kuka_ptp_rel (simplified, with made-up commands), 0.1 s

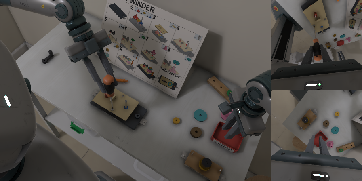R joints 90 59 -94 122 -92 87 115, 506 -304 129, 0 0 -100, 78 62 0, 20. L joints 84 55 -86 133 -69 57 -40, 397 89 200, -21 -63 -75, 94 -33 2, 33. Torso joints 675. Base. Camera 79 -203 850, 46 27 -85, 55 -84 3

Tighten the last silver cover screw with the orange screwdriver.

L: GRIP(22.6)
